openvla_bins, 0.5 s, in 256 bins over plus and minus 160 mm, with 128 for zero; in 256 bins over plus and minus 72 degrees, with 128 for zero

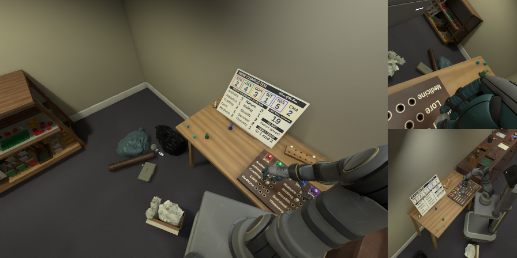R 330 219 650, -1 60 80, -85 -42 30, 6, tips 13 29 105, 20 49 106, 5 47 105. Base. Camera 1483, 0 -61 -80

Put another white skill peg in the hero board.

125 138 139 129 127 127 0 128 128 128 128 128 128 128 128 128 128 128 128
